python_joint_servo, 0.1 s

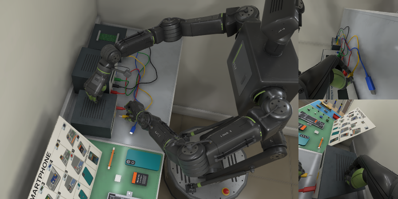R joints 67 12 -62 50 74 -55 -24, 647 -25 118, 4 4 -100, 61 79 5, 0, tips 13 39 122, 17 50 123, 7 45 63, -10 43 56, -22 42 51. L joints 82 29 -120 92 41 -7 -6, 513 11 44, 58 -12 -81, 16 99 -3, 2, tips 15 -34 124, 16 -57 125, 7 -45 63, -10 -43 57, -22 -42 51. Torso joints 460. Base. Camera 562 750 1345, -10 -53 -84, -100 5 8
right.servo_j([1.176, 0.204, -1.087, 0.877, 1.289, -0.957, -0.425])
right.gripper.move(0.000)
right.move_thumb(0.013, 0.039, 0.122)
right.move_index(0.017, 0.050, 0.123)
right.move_middle(0.007, 0.045, 0.063)
right.move_ring(-0.010, 0.043, 0.056)
right.move_little(-0.022, 0.042, 0.051)
left.servo_j([1.434, 0.498, -2.095, 1.605, 0.715, -0.125, -0.106])
left.gripper.move(0.002)
left.move_thumb(0.015, -0.034, 0.124)
left.move_index(0.016, -0.057, 0.125)
left.move_middle(0.007, -0.045, 0.063)
left.move_ring(-0.010, -0.043, 0.057)
left.move_little(-0.022, -0.042, 0.051)
torso.move(0.460)
base.move(0.000, 0.000, 0.000)

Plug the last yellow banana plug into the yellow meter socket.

right.servo_j([1.149, 0.188, -1.089, 0.838, 1.296, -0.930, -0.459])
right.move_thumb(0.016, 0.043, 0.122)
right.move_index(0.017, 0.048, 0.122)
right.move_little(-0.021, 0.041, 0.051)
left.servo_j([1.447, 0.482, -2.116, 1.582, 0.731, -0.103, -0.102])
left.gripper.move(0.000)
left.move_thumb(0.016, -0.041, 0.122)
left.move_index(0.017, -0.049, 0.123)
left.move_middle(0.006, -0.045, 0.064)
left.move_ring(-0.011, -0.042, 0.056)
left.move_little(-0.021, -0.041, 0.052)
